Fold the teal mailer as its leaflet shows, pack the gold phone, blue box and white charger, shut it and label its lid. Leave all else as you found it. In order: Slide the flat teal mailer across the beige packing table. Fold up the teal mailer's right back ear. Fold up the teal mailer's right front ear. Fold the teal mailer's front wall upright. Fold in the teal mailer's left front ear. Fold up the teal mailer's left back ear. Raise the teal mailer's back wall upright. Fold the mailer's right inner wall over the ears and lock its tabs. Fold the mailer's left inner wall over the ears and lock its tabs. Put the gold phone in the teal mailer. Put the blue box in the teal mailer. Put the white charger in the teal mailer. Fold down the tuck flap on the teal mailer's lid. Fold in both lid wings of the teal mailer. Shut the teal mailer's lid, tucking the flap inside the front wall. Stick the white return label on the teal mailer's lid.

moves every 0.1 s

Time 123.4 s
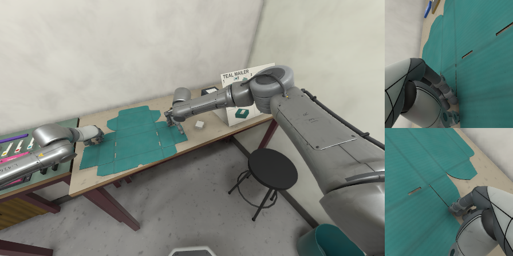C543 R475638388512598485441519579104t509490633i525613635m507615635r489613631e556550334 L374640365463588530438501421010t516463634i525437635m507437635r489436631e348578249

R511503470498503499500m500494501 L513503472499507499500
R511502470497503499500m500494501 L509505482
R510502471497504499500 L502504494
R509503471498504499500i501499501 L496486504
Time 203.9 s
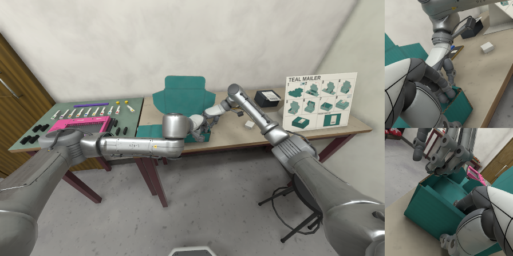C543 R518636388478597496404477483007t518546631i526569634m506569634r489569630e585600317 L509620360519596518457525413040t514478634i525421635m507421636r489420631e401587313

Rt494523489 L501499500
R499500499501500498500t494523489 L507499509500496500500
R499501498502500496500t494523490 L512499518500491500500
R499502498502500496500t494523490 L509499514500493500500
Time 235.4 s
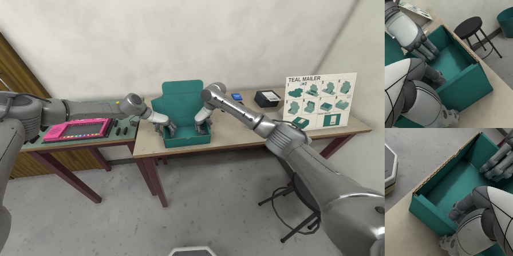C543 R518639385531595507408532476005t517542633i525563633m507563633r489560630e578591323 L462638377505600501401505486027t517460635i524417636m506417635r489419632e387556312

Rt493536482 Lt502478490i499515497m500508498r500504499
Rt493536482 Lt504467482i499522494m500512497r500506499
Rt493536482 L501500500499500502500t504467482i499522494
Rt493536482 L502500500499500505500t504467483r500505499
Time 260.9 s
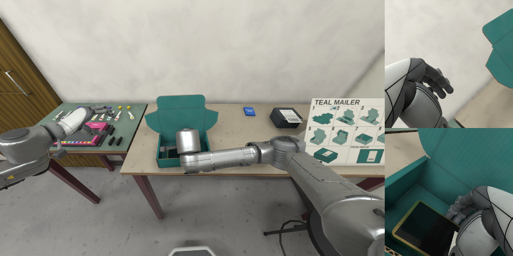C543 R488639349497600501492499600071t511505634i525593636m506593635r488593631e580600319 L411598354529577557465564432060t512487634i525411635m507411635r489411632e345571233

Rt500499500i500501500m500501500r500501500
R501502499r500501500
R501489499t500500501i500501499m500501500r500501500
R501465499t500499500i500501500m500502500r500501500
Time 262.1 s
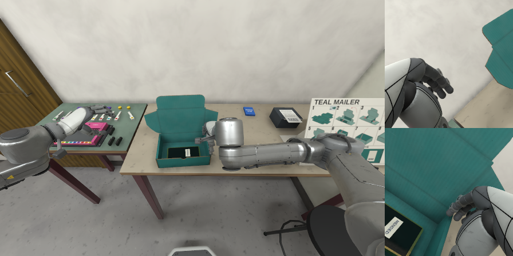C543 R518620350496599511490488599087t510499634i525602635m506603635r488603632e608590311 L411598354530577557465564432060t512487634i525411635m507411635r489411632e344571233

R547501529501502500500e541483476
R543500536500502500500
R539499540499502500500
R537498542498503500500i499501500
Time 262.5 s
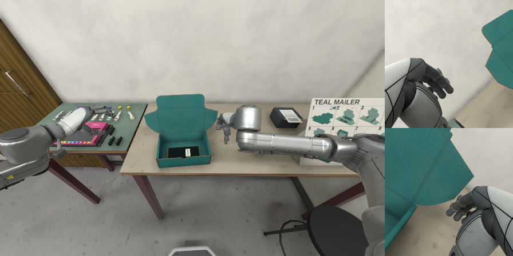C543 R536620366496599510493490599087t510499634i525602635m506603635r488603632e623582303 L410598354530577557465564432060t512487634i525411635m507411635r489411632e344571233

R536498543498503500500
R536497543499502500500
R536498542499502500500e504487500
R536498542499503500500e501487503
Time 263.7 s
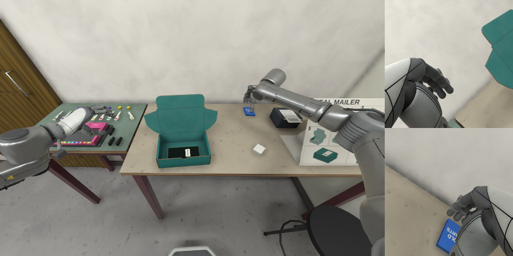C543 R583619422496600501503499600088t510499634i524603635m506603635r488603632e617570311 L411598354529577557465564432060t512487634i525411635m507411635r489411632e344571233

R533504540500502499500
R528514535500502499500
R519515524500502499500
R507508510
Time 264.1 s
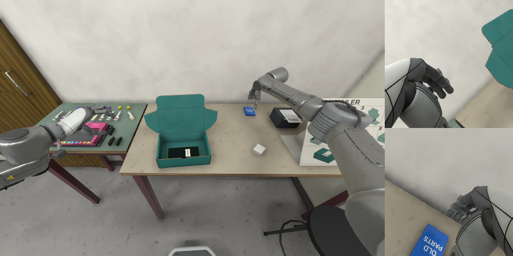C543 R594623435496600500506500600088t510499634i524603635m506603635r488603632e603570320 L411598354529577557465564432060t512487634i525411635m507411635r489411632e344571232

hold
hold
hold
hold
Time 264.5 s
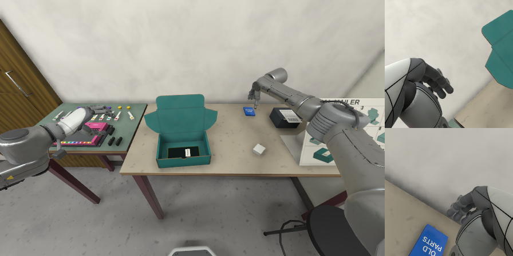C543 R593624436497600501506500600088t510499634i524603635m506603635r488603632e602570321 L411598354529577557465564432060t512487634i525411635m507411635r489411632e344571233

hold
R499500498
R499500498
hold
hold
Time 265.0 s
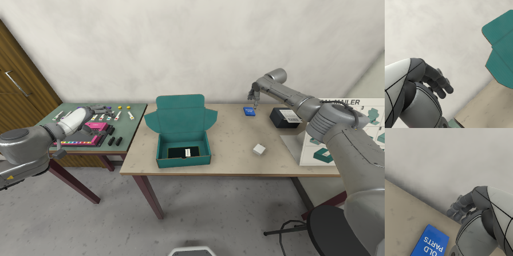C543 R593624436497600501506500600088t510499634i524603635m506603635r488603632e602570321 L411598354529577557465564432060t512487634i525411635m507411635r489411632e344571232

R499520498t500498500i500502500m500502500r500502500
R499539499500501500500t499497500i500503500m500503500r500504500e484517505
R499539499m500503500
R500525499
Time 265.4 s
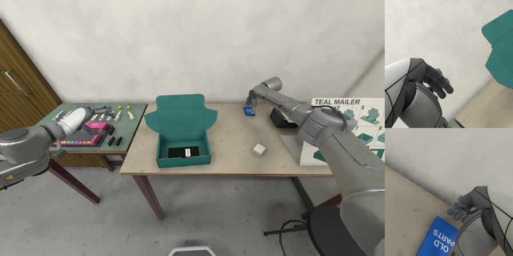C543 R593636436497600500507500600093t510496634i525606635m506606635r488607632e598575322 L411598354529577557465564432060t512487634i525411635m507411635r489411632e344571232

R500512497
R500504497
hold
hold
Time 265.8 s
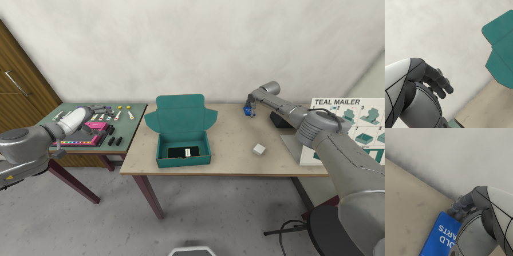C543 R593640436497600501507500600094t510496634i525606635m506606635r488607632e597577322 L411598354529577557465564432060t512487634i525411635m507411635r489411632e344571233

hold
hold
R501498498
R502497497
hold
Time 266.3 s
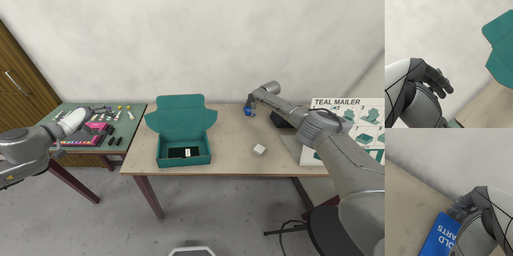C543 R593639435497600501507500600094t510496634i525606635m506606635r488607632e597577322 L411598354529577557465564432060t512487634i525411635m507411635r489411632e344571232

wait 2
Rt500502500i500496500m500496500r500497500
Rt501504500i500495500m500495500r500496500
Ri500495500m500495500r500496500
Rt501503500i500495500m500495500r500496500
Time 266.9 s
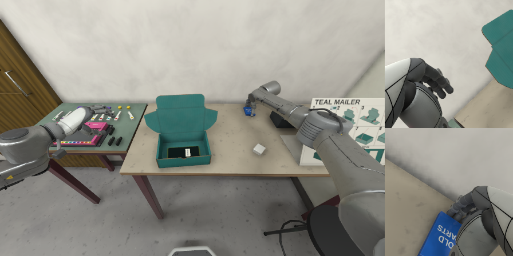C543 R593639435497600500507500600086t510500634i524601635m506602635r488603632e598577322 L411598354529577557465564432060t512487634i525411635m507411635r489411632e344571232

Rt501503500i500495500m500495500r500496500
Rt501504500i500495500m500495500r500496500
Rt500501500i500499500m500499500r500495500
Rt500507501i500497501m500499500r500494500
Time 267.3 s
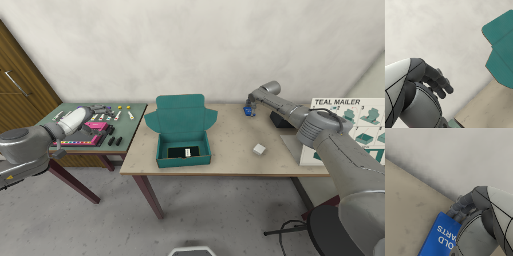C543 R593639435497600500507500600082t510500634i525598635m506598635r488598632e598577322 L411598354529577557465564432060t512487634i525411635m507411635r489411632e344571232

R500499498t500515501i500493501m500497500
Rt501519501i500490501m500495500r500498500
R500495499t500518500i500491500
R501487499t500518500
R500473497t500517500i499491500
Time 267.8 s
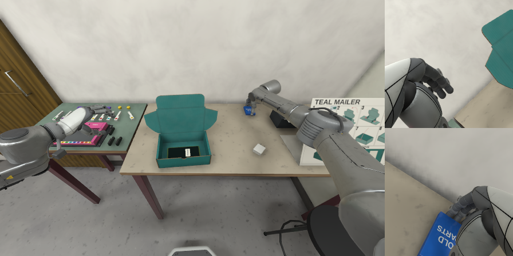C543 R593637436497600501507500600078t511502634i525597636m506597635r488597631e598576322 L411598354529577557465564432060t512487634i525411635m507411635r489411632e344571232

R497456493500499500500t500517500
R489456482500497500500t500517500
R478473466500494500500t500517500r500497500e536489480
R471490456500492500500t500517500m500494499e537496475
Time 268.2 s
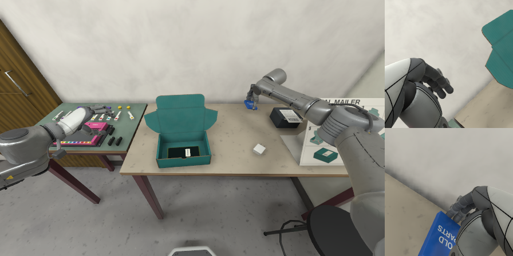C543 R588622428498600501502499600078t511503634i525597636m506598635r488595631e611570316 L411598354530577557465564432060t512487634i525411635m507411635r489411632e344571232

R468496453500491501500t500516500r500498500
R468497454499491501500t500516500i500490500m500495500r500498500
R468496455499492501500t500516500i499489500m500497500r500498500
R468496455500492501500t500517500i499486500m500497501r500498500
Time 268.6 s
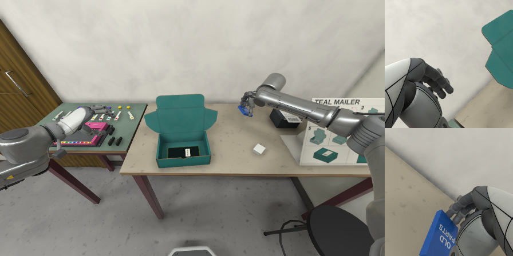C543 R574620409498600502490498600076t511504634i525598636m506594635r489593631e623570306 L411598354530577557465564432060t512487634i525411635m507411635r489411632e344571233

R468496454500491501500t500517500m500497500r500498500
R469496454499491501500t500517500r500498500
R468496454499491501500t500517500r500498500e509496491
R468497454499492501500t500517500r500498500
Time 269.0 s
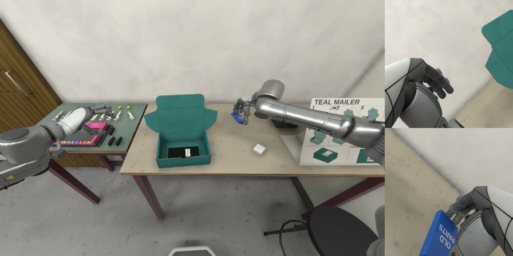C543 R560619390497600502478497597076t511504634i525598636m506594635r489591631e630569299 L411598354530577557465564432060t512487634i525411635m507411635r489411632e344571233

R468496455499492501500t500517500r500498500
R468496455500491500500t500517500
R468497454500491500500t500517500r500501500
R466497456499491501500t500517500
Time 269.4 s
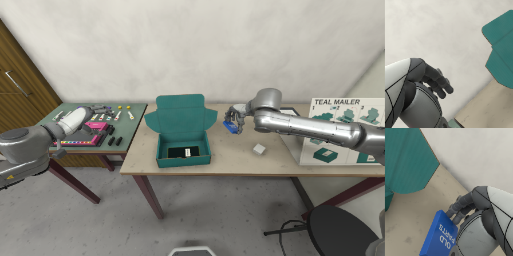C543 R546617371497600503466496594076t511504634i525598636m506594635r489589631e632570296 L411598354530577557465564432060t512487634i525411635m507411635r489411632e344571233

R463496459499491501500t500518500
R458498464499491500500t500518500r500499500
R454498470499490500500t500517500e478508522
R450498478499490500500t500517499e470508528
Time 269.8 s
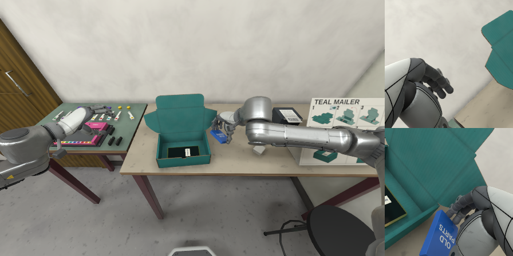C543 R528616356497600502454496589076t511504634i526598636m506594635r489589631e626574302 L410598354529577557465564432060t512487634i525411635m507411635r489411632e344571233

R448499485499491500500t500517499e463510531
R447500490499491500500t500517500i498486500r500501500e459510531
R447500493499491500500t500517500e457508530
R447500494499491500500t500517500
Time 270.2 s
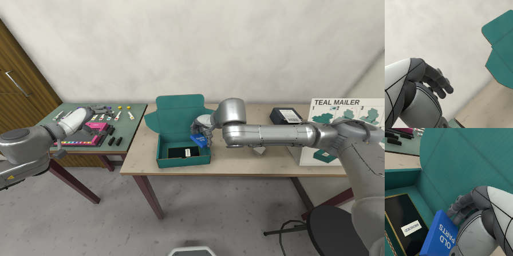C543 R505617351497600500442498582076t511504634i525598636m506594635r489590631e609578315 L411598354529577557465564432060t512487634i525411635m507411635r489411632e344571233

R447500494499491500500t500517500m501498500
R447500494499491500500t500517500r500499500
R447499494500491501500t500517500
R460499495500493501500t500517500
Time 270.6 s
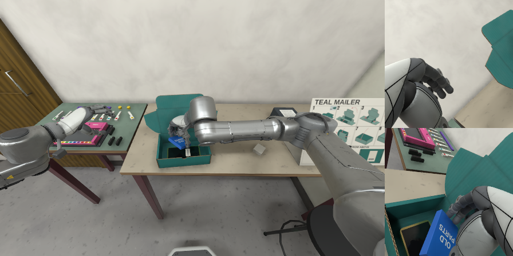C543 R482617348498600498431500573076t511504634i525598636m507594635r489589631e589580325 L411598354529577557465564432060t512487634i525411635m507411635r489411632e345571233

R482499497t500517500r500501500
Rt500517500
Rt500517500
R502499499t500517500r500499500
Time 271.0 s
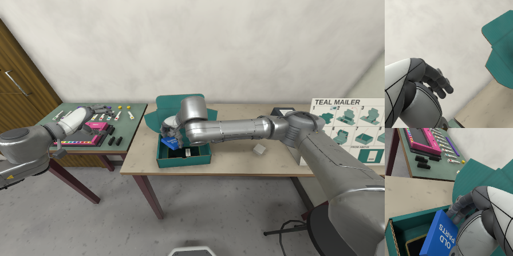C543 R477617348498600498430500571076t511504634i525598636m507594635r489590631e585580326 L411598354529577557465564432060t512487634i525411635m507411635r489411632e344571233

Rt500517500
Rt500517500
R501499500t500517500r500501500
Rt500517500
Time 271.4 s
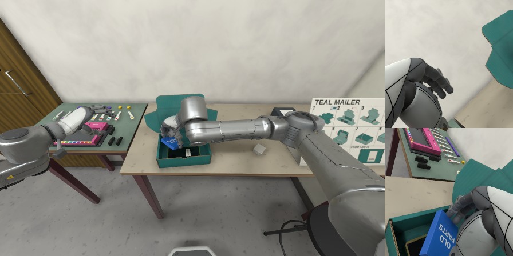C543 R477617348498600498430500571076t511504634i525598636m507594635r489589631e585580326 L411598354530577557465564432060t512487634i525411635m507411635r489411632e345571233

Rt500517500
Rt500517500r500499500
Rt500517500
R501502499t500517500
R501518499t500517500r500501500
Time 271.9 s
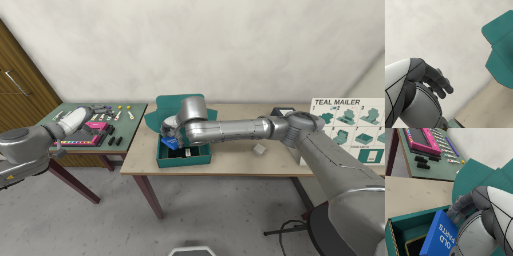C543 R477617348498600498430500571076t511504634i525598636m507594635r489589631e585580326 L411598354529577557465564432060t512487634i525411635m507411635r489411632e345571233

R501535499500499500500t500517500e501519493
R502539499500498500500t500517500
R502534499t500517500r500499500
R501523498t500517500
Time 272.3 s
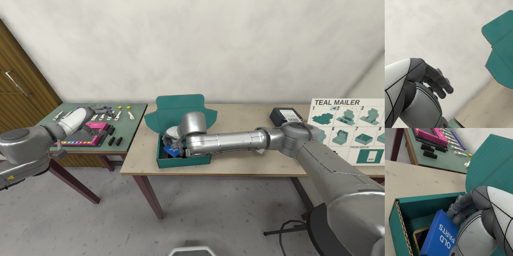C543 R477633348498600498428500570075t511504634i525597636m507594635r489590631e585589323 L411598354529577557465564432060t512487634i525411635m507411635r489411632e345572233

R501513499t500517500
R501510499t501518499i500491499m499493500r500498500
Rt501518499r500497500
R502509499t501518499
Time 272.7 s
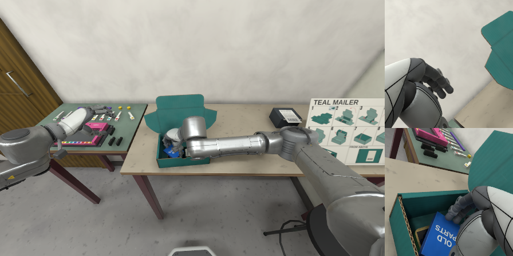C543 R476634349496600500428497570071t511506634i524592635m507595633r489588631e585592322 L411598355529576557465564432060t512487634i525411635m507411635r489411632e344572234

Rt501518499
Rt501518500r500501500
Rt501518500
R502508499t501519500
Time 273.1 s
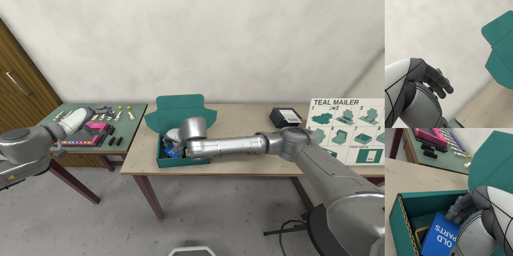C543 R477634349496600501428497570071t511505634i524591635m507594633r489587631e586592322 L411598355529576557465564432060t512487634i525411635m507411635r489411632e344572234

Rt500509500i500496500m500497501
R502509499t500500499i500501500m500500501r500499500
Rt500499500m500501500r500499500
Rr500501500
R502496499i500502500m500502501r500502500
